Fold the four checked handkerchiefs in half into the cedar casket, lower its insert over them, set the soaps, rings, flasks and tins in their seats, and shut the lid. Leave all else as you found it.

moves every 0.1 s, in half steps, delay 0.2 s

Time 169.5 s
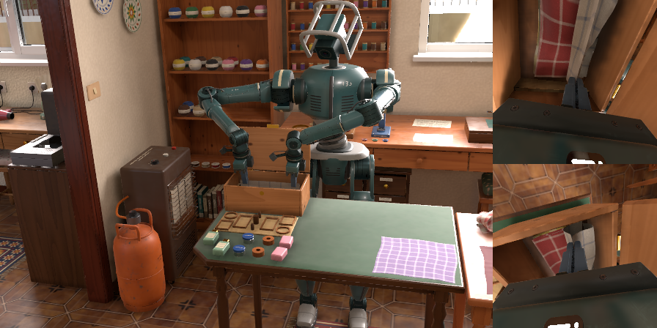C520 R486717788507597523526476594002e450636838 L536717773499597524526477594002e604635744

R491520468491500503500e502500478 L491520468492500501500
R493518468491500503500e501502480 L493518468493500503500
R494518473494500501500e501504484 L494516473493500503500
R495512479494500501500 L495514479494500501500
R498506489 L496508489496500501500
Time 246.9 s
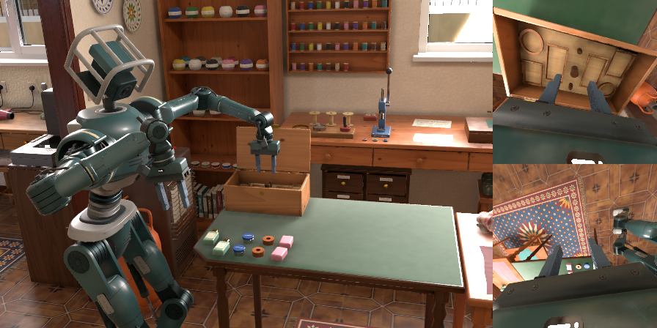C520 R443652589517598495405517526049e373624557 L509699773501600501404501527050e444629810

hold
hold
L504504474
L511508447e535488475
L515510419
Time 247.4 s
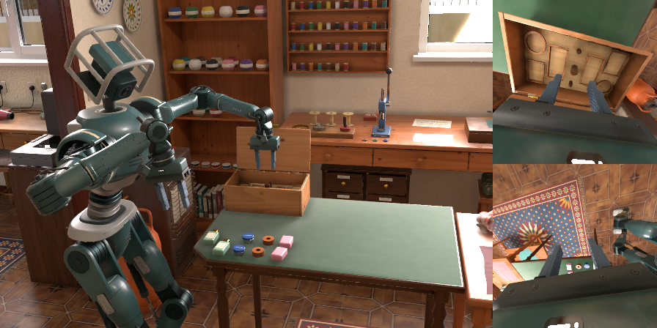C520 R443652589517598495405517526049e373624557 L508695773501600501404500527050e444629810

L520508406
L519510398498500500500
L519512396
L517520399
L516528401e554504432
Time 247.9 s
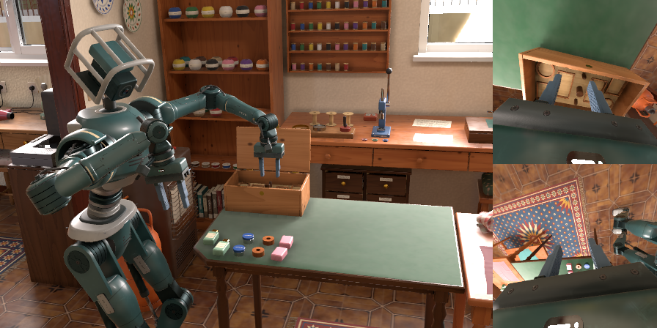C520 R443652589517598495405517526049e373624557 L512698752501600501404501527050e457626800

L516532403e551504427
L514536403
L514538403
L516538403
L516536405
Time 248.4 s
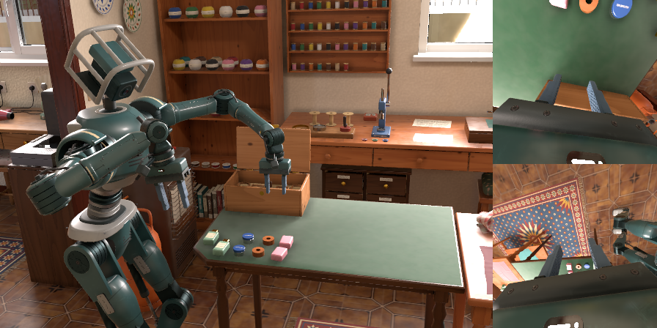C520 R443652588517598495405517526049e373624557 L517705726501600501404500527050e471628781

L514536403
L514538403498502500500
L516538405
L513530421
L508522439
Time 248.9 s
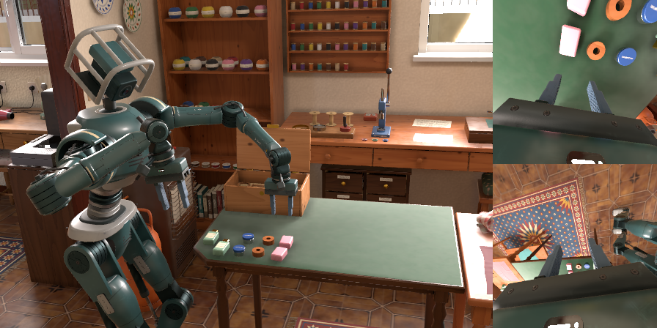C520 R443652589517598495405517526049e373624557 L521715700501600500404500528050e479635757

L506512466
L502504488500500500500
hold
hold
hold
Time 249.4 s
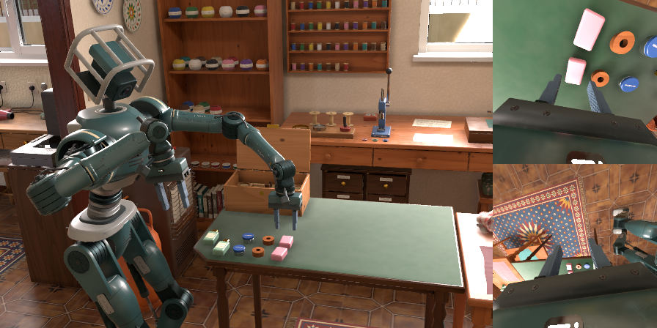C520 R443652588517598495405517526049e373624557 L523720687501600500404500528050e479640743

hold
L502500502
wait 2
L500500502
hold
L500500500
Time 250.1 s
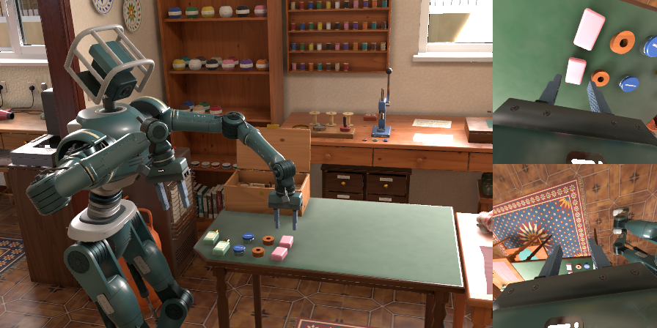C520 R443652589517598495405517526049e373624557 L523720687501600500404500528050e479640743

L500508500
L500520502
L499534504500498500500
L501544504
L500548502500498500500
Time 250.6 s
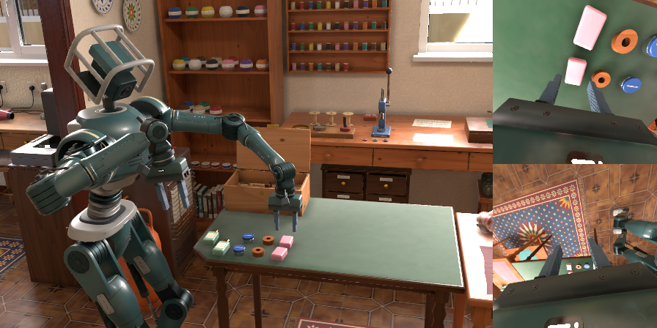C520 R443652588517598495405517526049e373624557 L523723687500600500404500528050e479641743

L500542502
L500534500
L500526500
L500518500
hold
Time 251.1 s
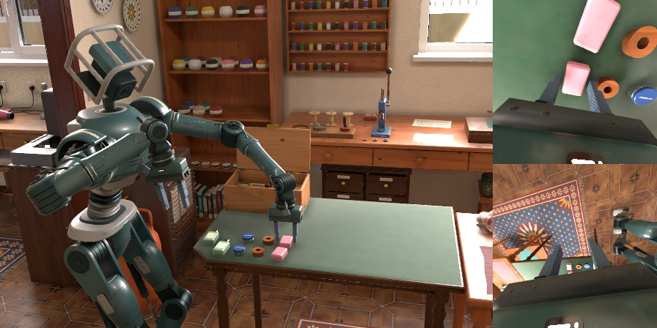C520 R443652589517598495405517526049e373624557 L523734688500600500404500527050e478648740

hold
hold
L502500500500500500495
hold
hold
L498500500500500500495
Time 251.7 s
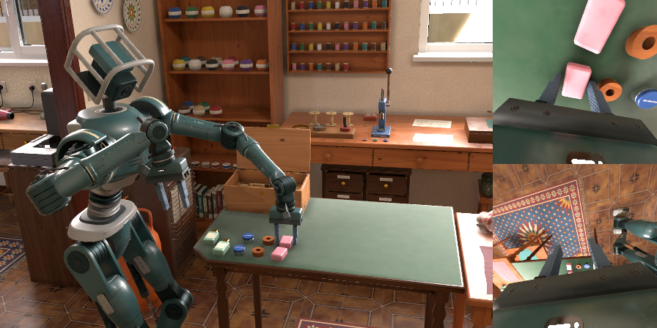C520 R443652589517598495405517526049e373624557 L523735688501600500404500527046e478649739

hold
L500500500500500500495
hold
L500500500500500500495
hold
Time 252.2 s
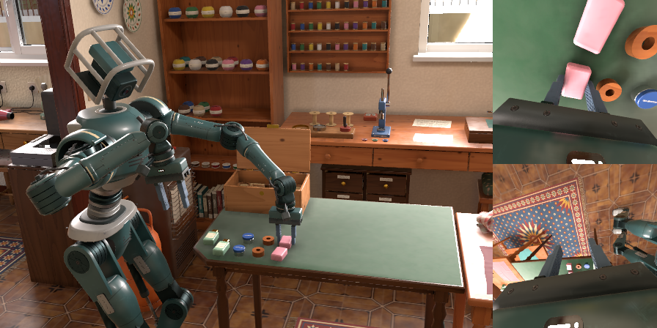C520 R443652589517598495405517526049e373624557 L523735688501600500404500527039e478649739

hold
L502478502
L501454504
L503432509e510452524
L501426516
L506430537500500500500
L511440557500500498500
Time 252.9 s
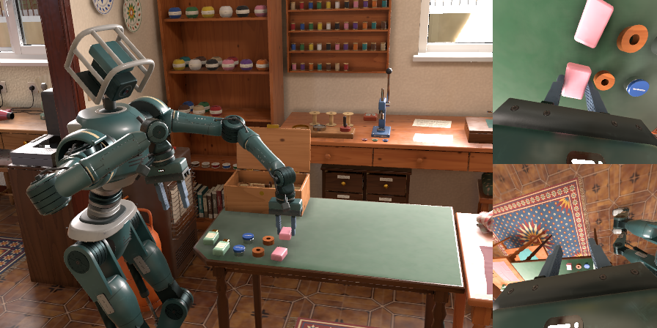C520 R443652589517598495405517526049e373624557 L523725689501600500404501527039e479644743

L513446567
L511448569
L511448569500500498500
L511448567
L511450569
